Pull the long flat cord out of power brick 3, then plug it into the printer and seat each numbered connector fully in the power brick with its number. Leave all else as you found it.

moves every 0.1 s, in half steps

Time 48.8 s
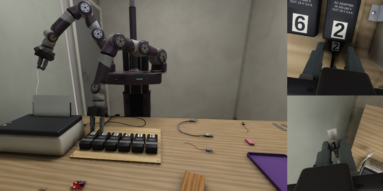C514 R330510486452587507585545528018e409417502 L437590418497596472401500512040e465472454

R590484464510456492500 L510428539
R594486463512454489500 L523424548500496500500
R592488463512452489500 L552438540498486498500
R591490460510452492500 L579458526496476499503
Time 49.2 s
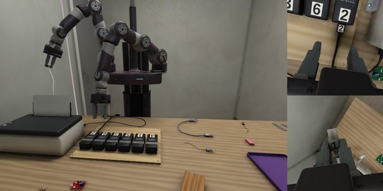C514 R349507477455589500572536559018e423414506 L443575426498596471400500508050e468457460

R593492457508452492500 L601478511495470497500
R595494457508452492500 L611492500495466497503
R593496457508452492500 L612496496493466497500
R595498457508452492500 L614498496493466497504
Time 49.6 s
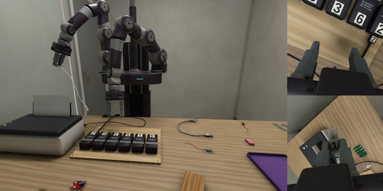C514 R368506468461592491548528583018e432413512 L465572426506594467401501485056e477451459

R599498456507452494500 L614498496493464497500
R601498455507450494500 L613496494493464495500e544494478
R607498454507450496500 L611498494493466495500e543496474
R612500451506452499500 L610500497493466497500
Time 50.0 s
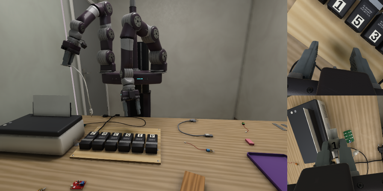C514 R389506457467593484515522597018e435413517 L489571424516592465408501460060e487450454

R618502450504454499500 L610502497495466497500
R622502449504454501500 L609504493495466497500
R622502449505456503500 L607506493496464499500
R620504449503456503500 L605510493498464498500
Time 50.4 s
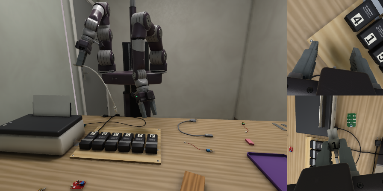C514 R414506446469593478481517597018e432413515 L511572422525591468421499438060e500451448

R620506449502456502500 L603512492500464500500
R622506451504458501500 L601514492500464500500
R623508453503458503500 L597516493500466500500
R622510457503458503500 L595518494500466502500
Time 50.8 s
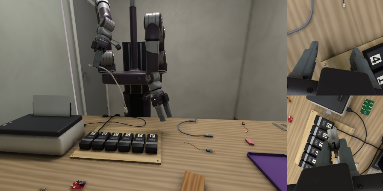C514 R440507434473592471451513586018e435414503 L533576420531592475440499420060e515454441

R621514461502460502500 L594520492500464502500
R623516463502460502500 L594520492500464502500
R623520465502460502500 L592520492500466502500
R622524467502462500500 L592520492500466502500
